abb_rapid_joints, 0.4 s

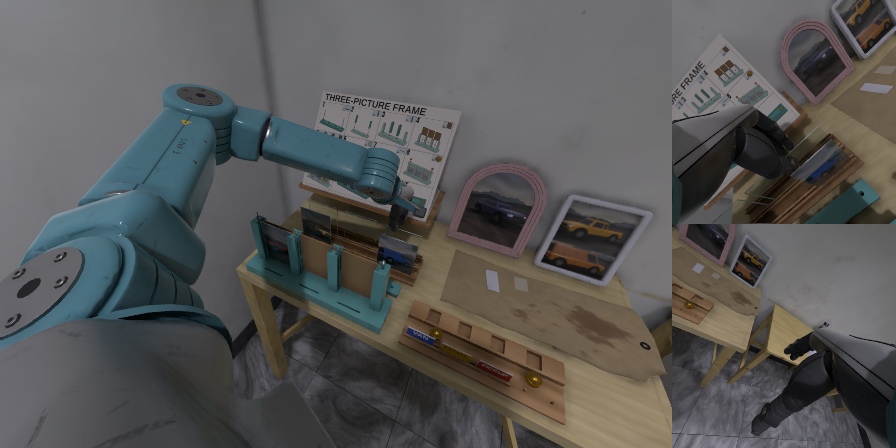R joints 64 90 -47 139 69 -73 53, 396 -334 283, 0 0 -100, 100 0 0, 96, tips 15 -12 123, 21 106 124, 4 106 125. L joints 112 63 -120 108 47 -58 81, 551 362 195, 8 3 -100, -94 -32 -9, 12, tips 15 -34 124, 21 -60 126, 4 -61 125. Torso joints 317. Base. Head 51 39. Camera 119 66 605, 49 60 -63, 77 -64 0
T_ROB_R: MoveAbsJ [63.6,89.6,-46.7,139.3,68.8,-73.2,52.6], vmax, fine, tool0;
T_ROB_R: g_MoveTo 96.0;
T_ROB_R: Set_thumb [15.1,-12.0,123.1];
T_ROB_R: Set_index [21.2,105.6,124.2];
T_ROB_R: Set_middle [4.1,106.3,125.3];
T_ROB_L: MoveAbsJ [111.7,63.2,-120.0,108.5,47.1,-58.2,81.4], vmax, fine, tool0;
T_ROB_L: g_MoveTo 11.8;
T_ROB_L: Set_thumb [15.1,-33.6,124.5];
T_ROB_L: Set_index [21.1,-60.1,125.7];
T_ROB_L: Set_middle [4.2,-60.6,125.4];
Set_torso [317.5];
Set_base [0.0,0.0,0.0];
Set_head [50.6,39.4];

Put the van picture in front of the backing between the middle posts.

T_ROB_R: MoveAbsJ [63.6,89.7,-46.8,139.2,68.8,-73.0,52.6], vmax, fine, tool0;
T_ROB_R: Set_thumb [15.0,-12.0,123.1];
T_ROB_R: Set_middle [4.0,106.3,125.3];
T_ROB_L: MoveAbsJ [107.2,59.6,-119.6,105.5,43.3,-56.8,85.8], vmax, fine, tool0;
T_ROB_L: g_MoveTo 12.6;
T_ROB_L: Set_thumb [14.9,-33.5,124.5];
T_ROB_L: Set_index [21.1,-60.2,125.8];
T_ROB_L: Set_middle [4.2,-60.7,125.3];
Set_base [-0.1,0.0,0.0];
